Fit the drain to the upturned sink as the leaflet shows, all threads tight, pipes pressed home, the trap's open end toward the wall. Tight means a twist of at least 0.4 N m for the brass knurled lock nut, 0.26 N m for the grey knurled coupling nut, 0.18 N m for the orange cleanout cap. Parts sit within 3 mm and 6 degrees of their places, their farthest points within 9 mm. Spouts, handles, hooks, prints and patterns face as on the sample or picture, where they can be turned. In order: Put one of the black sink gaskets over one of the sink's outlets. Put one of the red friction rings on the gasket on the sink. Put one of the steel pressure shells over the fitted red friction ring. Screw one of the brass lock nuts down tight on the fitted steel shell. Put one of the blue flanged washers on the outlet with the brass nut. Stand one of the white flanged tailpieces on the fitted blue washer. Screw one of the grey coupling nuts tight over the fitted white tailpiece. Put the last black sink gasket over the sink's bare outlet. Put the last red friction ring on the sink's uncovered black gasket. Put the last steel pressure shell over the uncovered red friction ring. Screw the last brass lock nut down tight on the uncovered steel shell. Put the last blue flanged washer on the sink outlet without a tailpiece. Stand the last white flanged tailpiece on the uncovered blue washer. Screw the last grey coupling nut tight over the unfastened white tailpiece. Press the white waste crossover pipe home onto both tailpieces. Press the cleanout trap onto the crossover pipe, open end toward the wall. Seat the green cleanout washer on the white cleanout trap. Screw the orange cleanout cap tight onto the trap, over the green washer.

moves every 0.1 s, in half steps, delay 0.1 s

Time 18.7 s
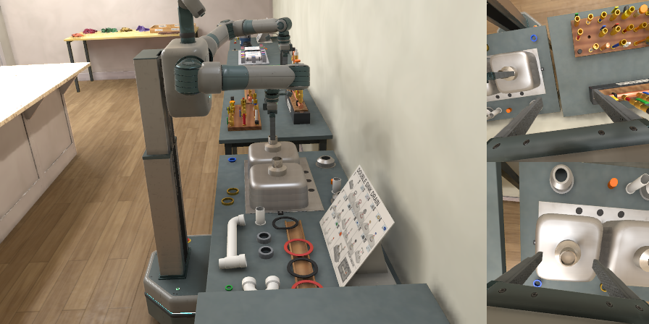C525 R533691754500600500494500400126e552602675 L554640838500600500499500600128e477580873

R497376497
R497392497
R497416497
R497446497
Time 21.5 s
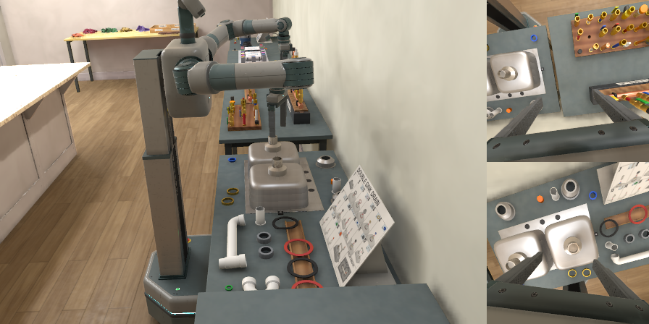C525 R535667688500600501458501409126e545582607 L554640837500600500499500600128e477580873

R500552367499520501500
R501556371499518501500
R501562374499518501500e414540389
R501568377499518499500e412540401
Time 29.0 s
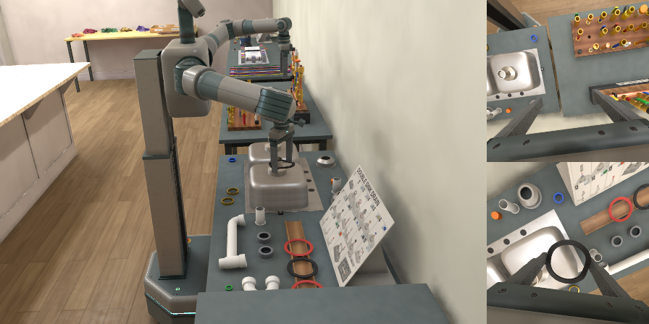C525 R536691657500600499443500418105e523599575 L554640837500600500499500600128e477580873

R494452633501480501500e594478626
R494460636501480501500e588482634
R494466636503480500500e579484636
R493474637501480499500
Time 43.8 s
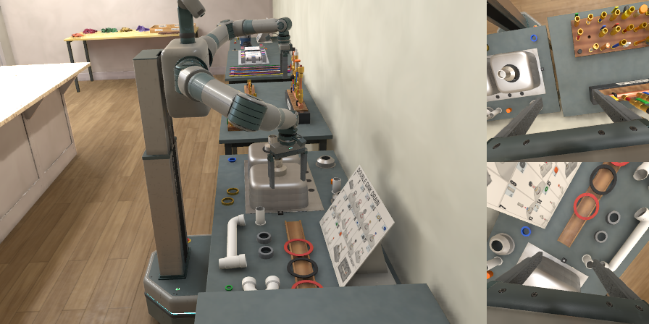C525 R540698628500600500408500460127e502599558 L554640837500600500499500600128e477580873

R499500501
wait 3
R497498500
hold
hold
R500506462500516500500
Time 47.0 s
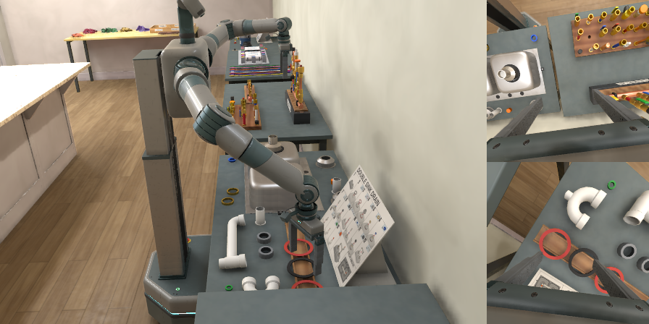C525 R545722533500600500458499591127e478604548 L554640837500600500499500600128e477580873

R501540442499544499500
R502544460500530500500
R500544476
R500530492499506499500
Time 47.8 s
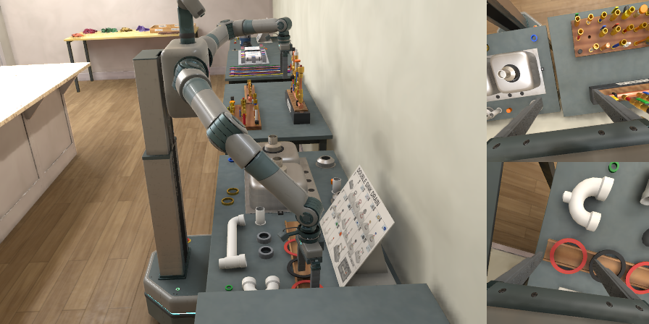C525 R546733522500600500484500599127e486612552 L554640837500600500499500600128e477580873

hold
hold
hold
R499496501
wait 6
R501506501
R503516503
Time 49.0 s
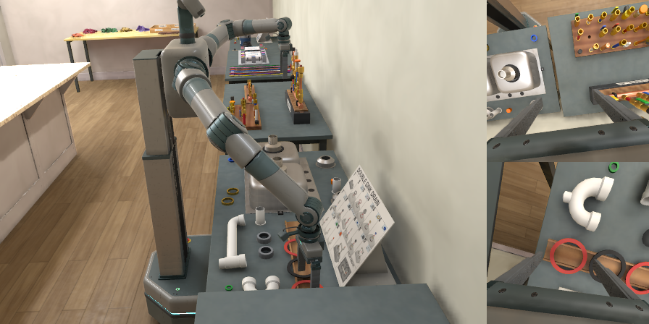C525 R546733522500600500484500599127e486612552 L554640837500600500499500600128e477580873

R503534506
R501546504
R500544503
R499534501
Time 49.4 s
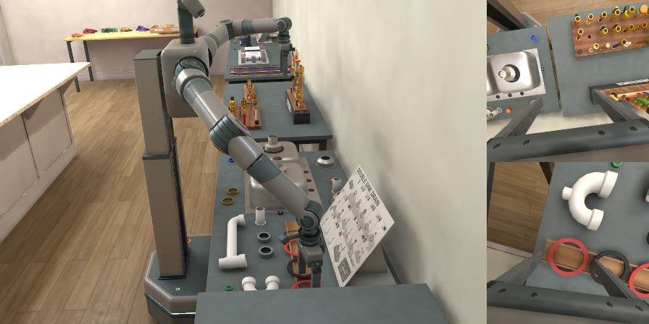C525 R546738522500600500484500599127e489616554 L554640837500600500499500600128e477580873

R500518503
hold
hold
hold
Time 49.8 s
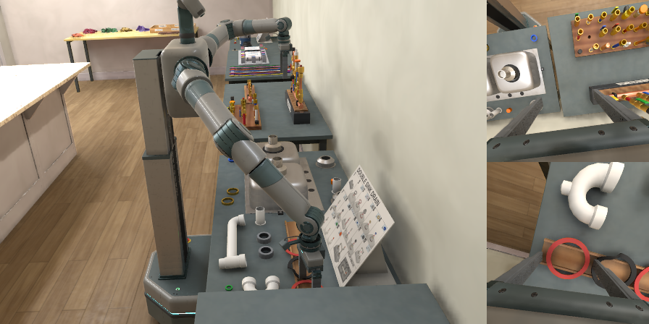C525 R547741522500600501485499599127e491619556 L554640837500600500499500600128e477580873

hold
hold
R496500498500500500483
hold
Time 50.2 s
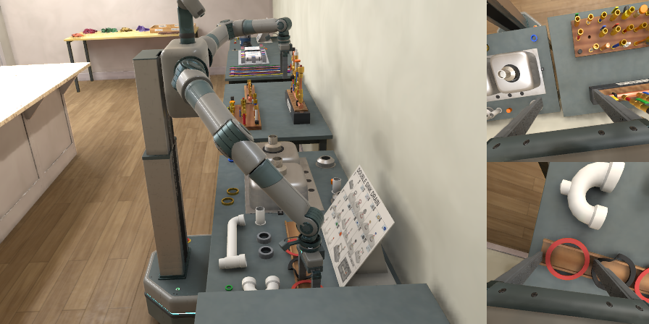C525 R546742523500600500485500599127e491620556 L554640837500600500499500600128e477580873

hold
R499500499
R499498499497498500500
hold
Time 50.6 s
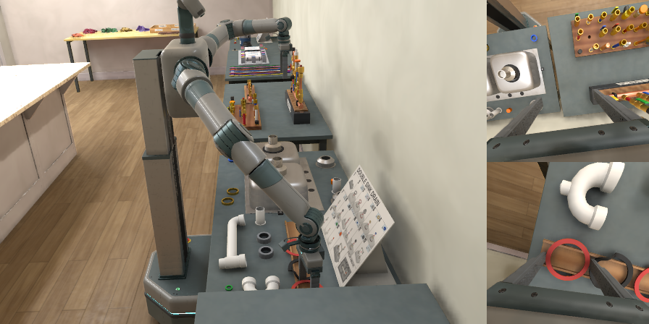C525 R546742523500600501485499599110e491620556 L554640837500600500499500600128e477580873

hold
hold
R499500499500500500496
hold
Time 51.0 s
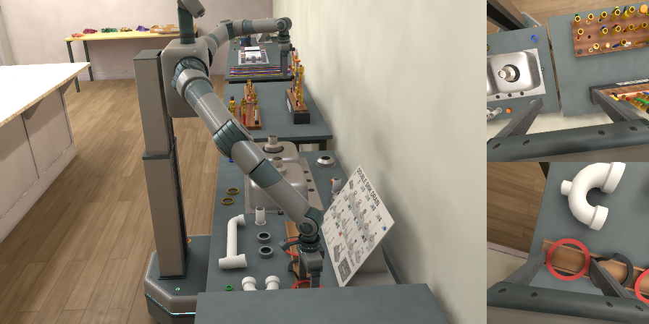C525 R546742522500600500484500599110e491619556 L554640837500600500499500600128e477580873

hold
hold
hold
hold
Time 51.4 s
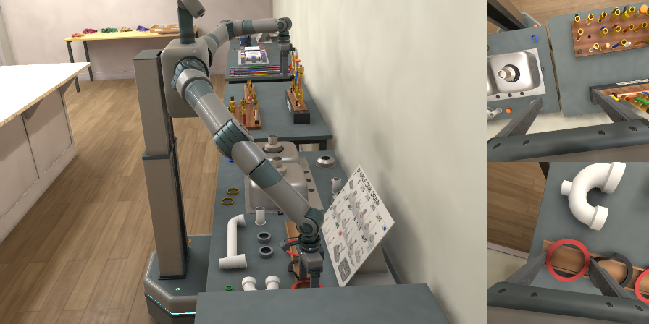C525 R546742522500600501484499599106e491620556 L554640837500600500499500600128e477580873

hold
R499484501
R498464504
R498436518499492499500
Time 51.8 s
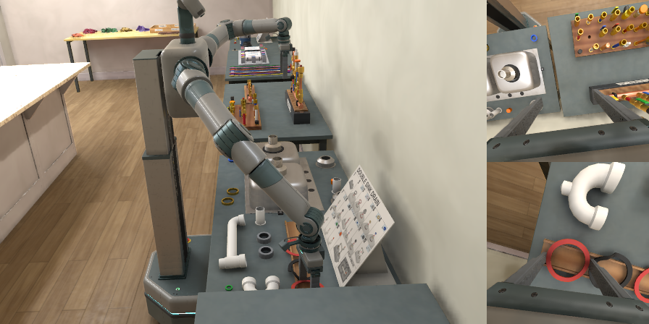C525 R546741522500600500484499599106e491620556 L554640837500600500499500600128e477580873

R497416541499484499500e457428468
R495410575500472500500e447422469
R491414603500464500500
R491424623501460501500
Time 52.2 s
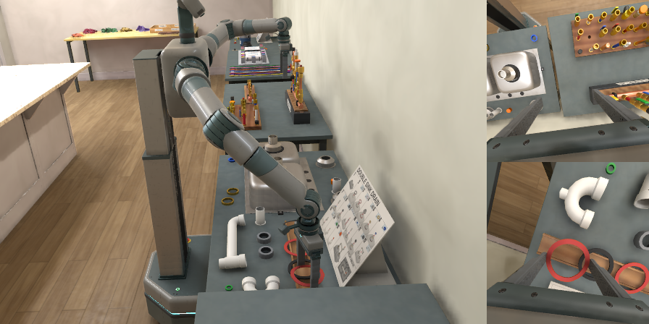C525 R546729530500600500474500597106e484609551 L554639837500600500499500600128e477580873

R490432631501460501500
R492440636501462501500
R490444637501462501500
R490448640501464501500
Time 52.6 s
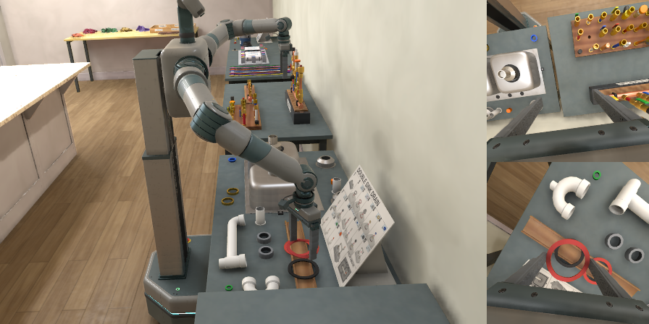C525 R545718551500600499453501588106e476602548 L554640837500600500499500600128e477580873

R488450641503464500500
R488454641503466500500e515486502
R490456643501466499500e528488507
R490458643500466500500
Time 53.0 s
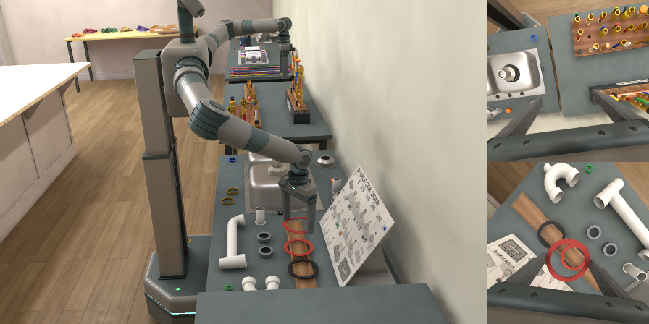C525 R543710574500600500436500577106e474600547 L554640837500600500499500600128e477580873

R490460643501466501500
R490462643501466501500
R490462643501468501500
R490464643501468501500
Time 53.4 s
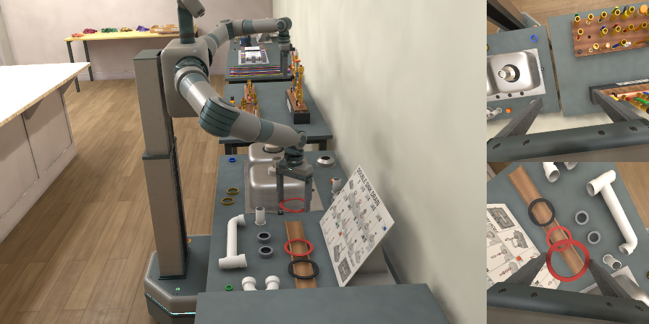C525 R542703598500600499422501563106e481599549 L554640837500600500499500600128e477580873

R490464643501468501500e593494539
R488466644501468501500e601496548
R488466644501466499500e607494557
R488470644501466499500e611494564
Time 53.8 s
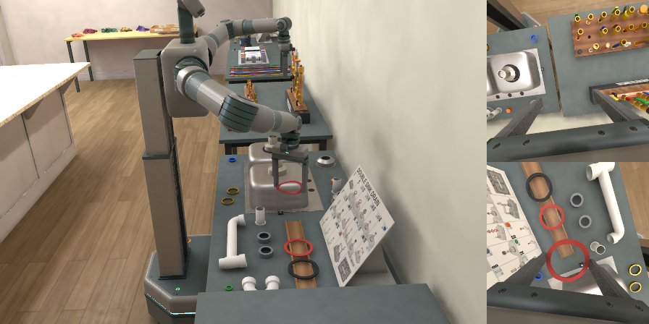C525 R541698621500600499412500548106e496598555 L554640837500600500499500600128e477580873

R490470643501466499500
R490470643501468501500
R489472635501470501500
R490482599501478501500
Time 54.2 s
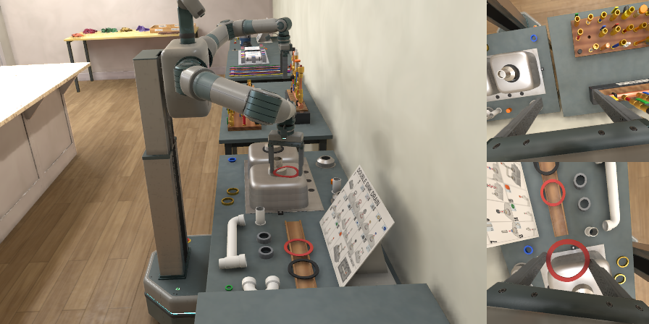C525 R540693645500600499405501530106e514598566 L554640837500600500499500600128e477580873

hold
hold
hold
hold
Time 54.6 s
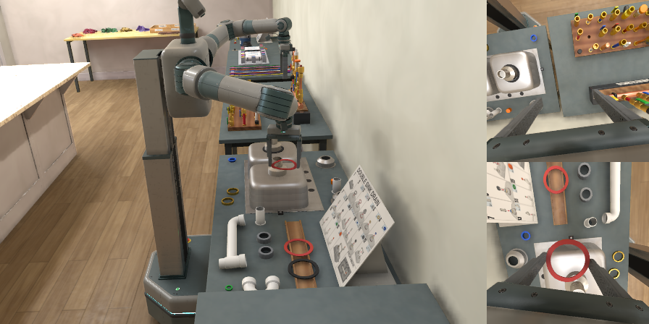C525 R539691655500600500403500523106e524598575 L554640838500600500499500600128e477581873

hold
hold
hold
R500500497
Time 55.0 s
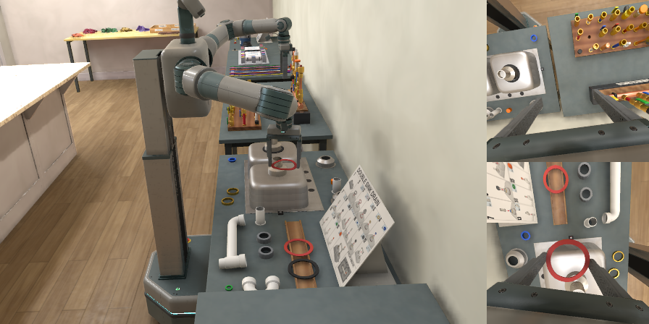C525 R539691655500600500403500523106e524598575 L554640837500600500499500600128e477580873

hold
hold
hold
hold
R495490545500490500500e539494543
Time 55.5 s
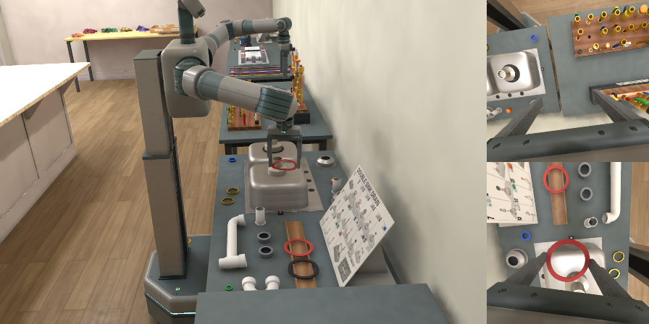C525 R539692655500600500403500523106e524598575 L554640837500600500499500600128e477580873

R492484592500478500500e573492582
R490478631500470500500e598492622
R490478643500468500500e598494639
R488478647500466500500
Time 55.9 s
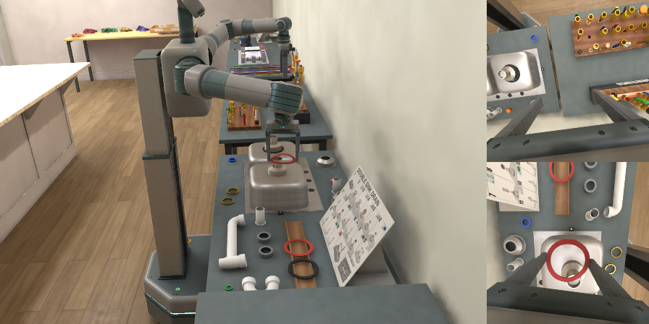C525 R538689669500600500401500511106e533597585 L554640837500600500499500600128e477580873

R487478645501466499500
R488480644501466499500
R488482644501466499500e559494652
R488484644501464501500
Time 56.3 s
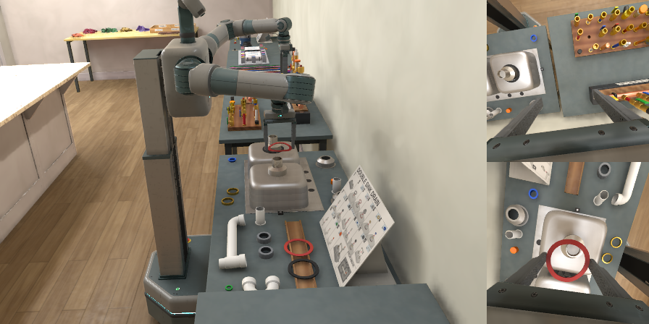C525 R537686693500600499400500492106e547597609 L554640838500600500499500600128e477580873

R490486645501464501500
R490488645503462500500
R488492644501462499500
R488496644501460499500
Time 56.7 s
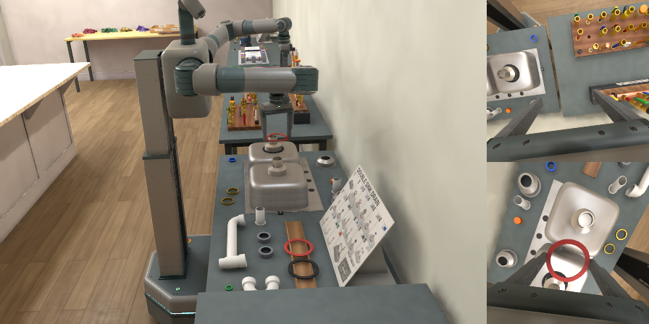C525 R535684718500600499404499471106e554596635 L554640838500600500499500600128e477581873

R488502644501458499500e501506649
R488512641501456499500
R489524630503456500500
R490544601501464499500
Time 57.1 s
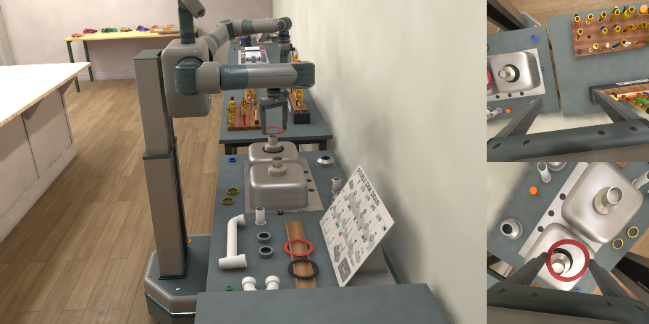C525 R534685742500600499414499449106e555597659 L554640838500600500499500600128e477580873

R494562571501474499500
R496572537501484499500
R498574515
R497568503
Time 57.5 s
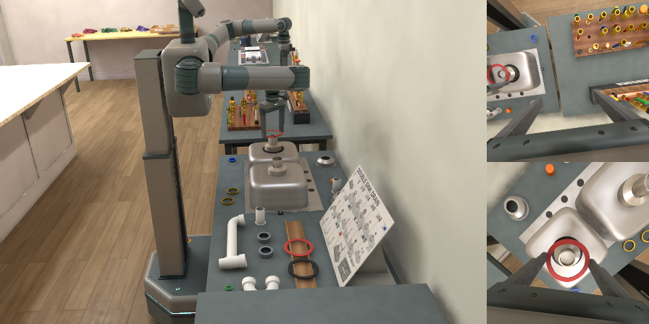C525 R533695753500600499422499437106e552603674 L554640838500600500499500600128e477580873

R499556499
R499536499
hold
hold
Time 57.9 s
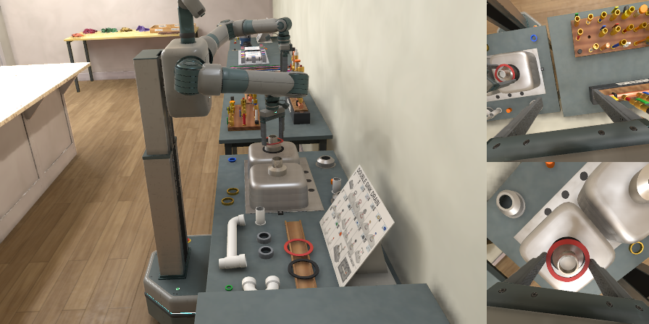C525 R533704754500600500423500436106e551610675 L554640838500600500499500600128e477580873

hold
hold
hold
hold
R497496497
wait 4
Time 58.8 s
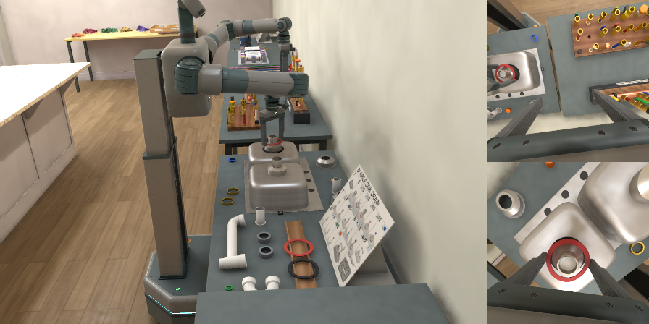C525 R533704754500600500423500436106e551610675 L554640838500600500499500600128e477580873

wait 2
R499504499
R499510499
R497516497
R497518497
R497522497
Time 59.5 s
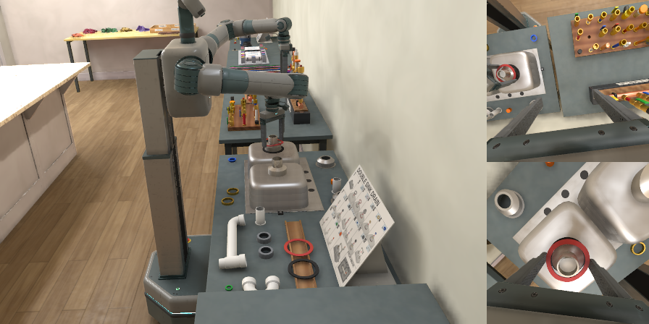C525 R533706754500600500423500436106e551611675 L554640838500600500499500600128e477580873

R499524499
R499526499
R499524499
R499516499
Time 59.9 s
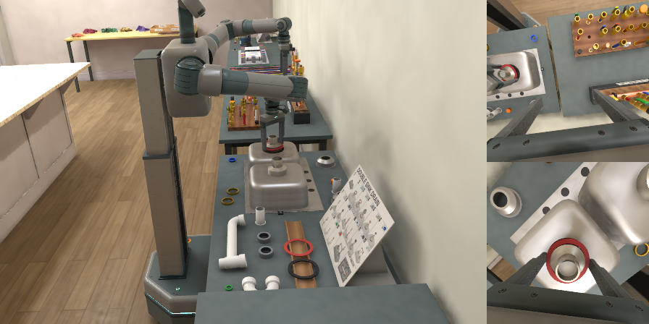C525 R533710754500600500423500436106e551614675 L554640838500600500499500600128e477580873

R497508497500500500513
hold
hold
hold
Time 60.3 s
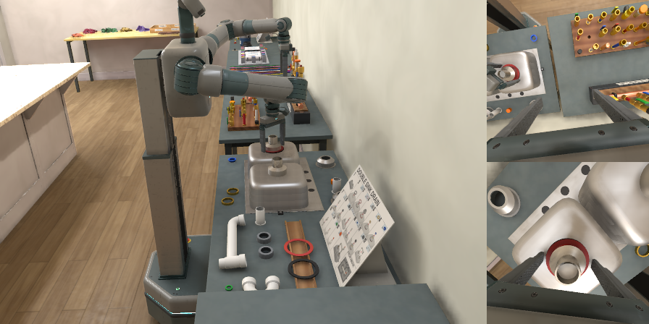C525 R533712754500600500423500436119e550616676 L554640838500600500499500600128e477580873

R499498499
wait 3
R499482499
R499460499
R499422499
R497394494
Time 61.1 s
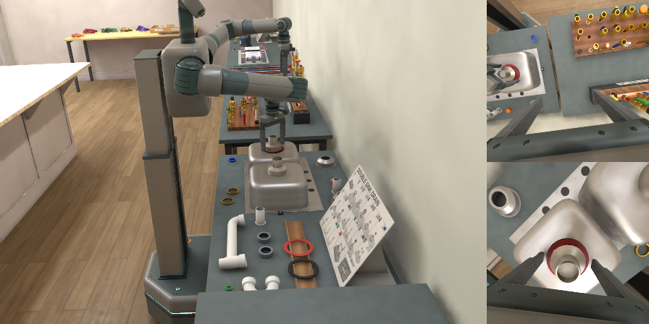C525 R533710754500600500423500436119e550614675 L554640838500600500499500600128e477580873

R504382475
R509386451
R518402419
R523418392e516434393 Le504500499
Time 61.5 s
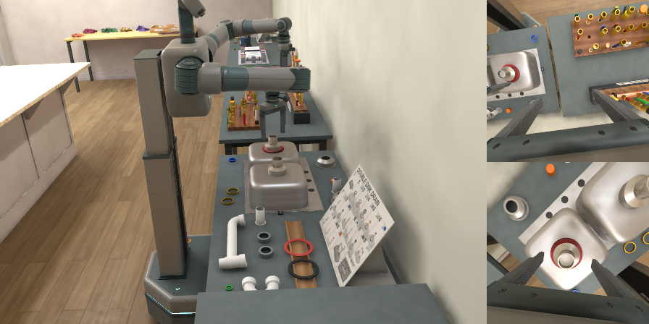C525 R534693751500600500423500436119e553603671 L554640838500600500499500600128e477580873

R526432375
R528440368
R528448365
R530454364
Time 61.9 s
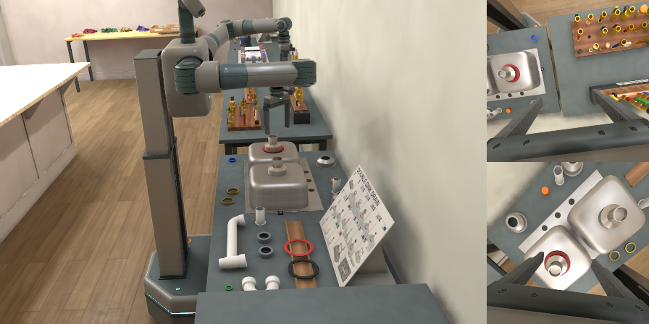C525 R538680732500600500423500436119e555593651 L554640837500600500499500600128e477580873

R528460362
R529464360e471468359
R530468358e462474358
R530472358e453474361
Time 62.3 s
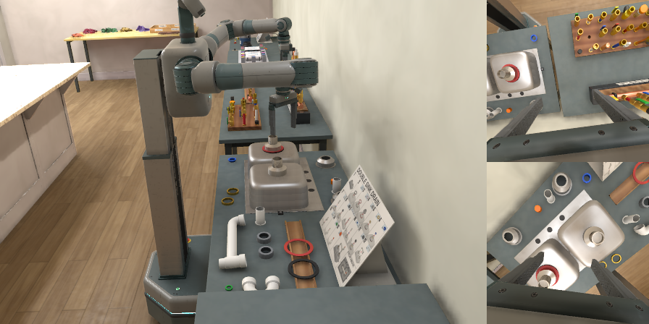C525 R543673710500600500423500436119e552587627 L554640838500600500499500600128e477580873

R530476358
R530480358
R531486357
R531494357
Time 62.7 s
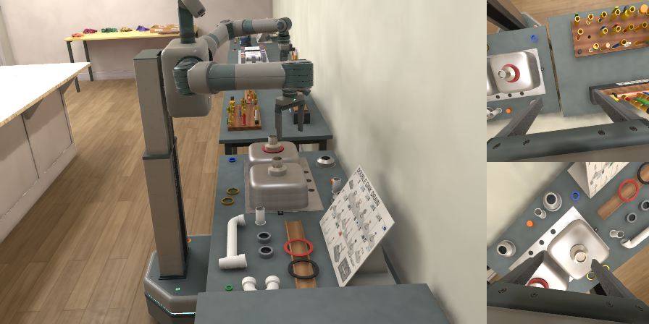C525 R549669687500600500423500436119e544584603 L554640837500600500499500600128e477580873

R529508360e425508389
R528520368e429512405
R521530399
R513536434
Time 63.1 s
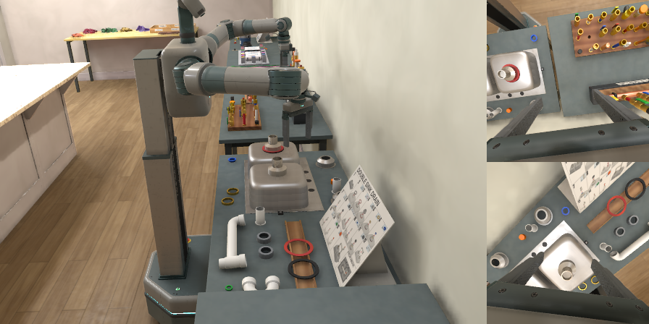C525 R554670664500600500423500436119e531585584 L554640837500600500499500600128e477580873

R504528469
hold
hold
R499498499
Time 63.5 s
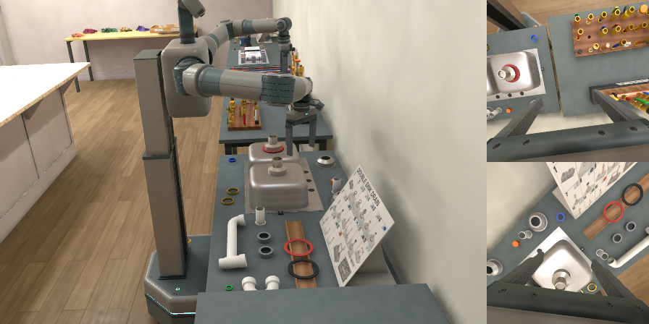C525 R556675656500600500423500436119e527587578 L554640837500600500499500600128e477580873

hold
hold
R499494499 L497492497
R499482499e500482500 L497480497e504480499
R499462499e500464500 L499462499e506464497
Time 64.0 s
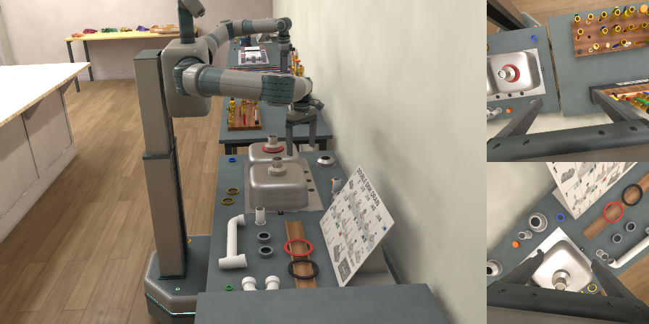C525 R556675655500600500423500436119e527587578 L554640837500600500499500600128e477580873

R497444497e500452500 L499444499e506452497
R496442498e500450500 L497440497e506450497
R496450498e500454500 L497446497e506452500
R499450499e501452501 L497448497e506448500
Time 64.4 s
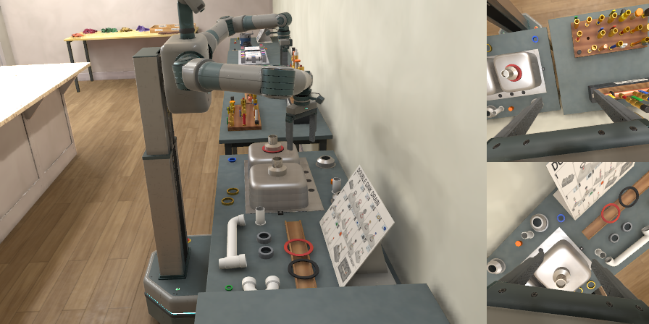C525 R556667655500600500423500436119e526581578 L554632837500600500499500600128e477574873

R499452499e501450501 L499452499e507446499
R499460499e503456503 L499460499e504450499
hold
L496490498
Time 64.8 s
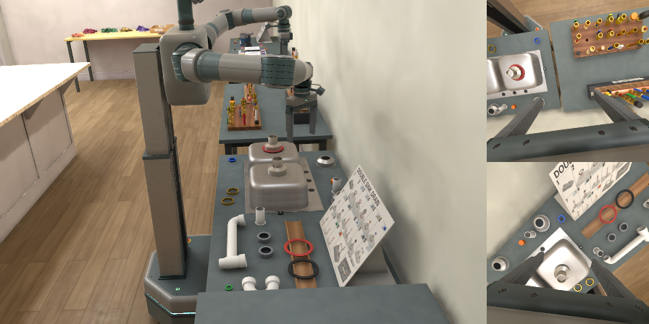C525 R556659655500600500423500436119e527572578 L554624837500600500499500600128e477566873

hold
hold
L502488490500500500481
L509486481
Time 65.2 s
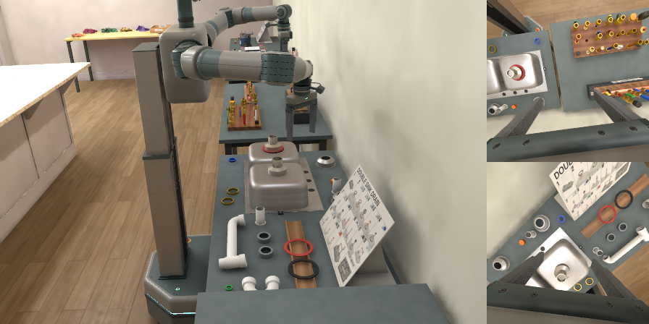C525 R556659655500600500423500436119e527571578 L554624837500600500499500600128e477564873

L526504457
L539532437
L553562419
L557582412500502500500
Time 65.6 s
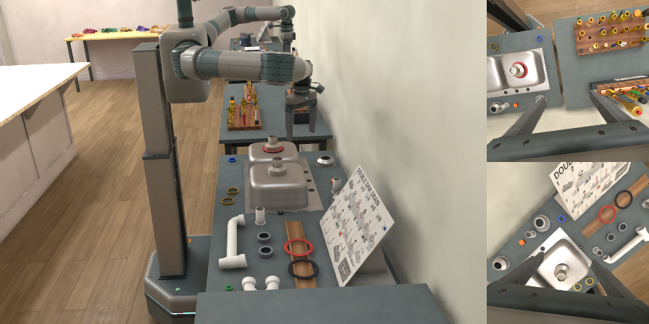C525 R556658655500600500423500436119e527571578 L559626831500600500499500600109e482563871

L559594410
L557600412e594512454
L556604413e598518447
L555606415e597526443
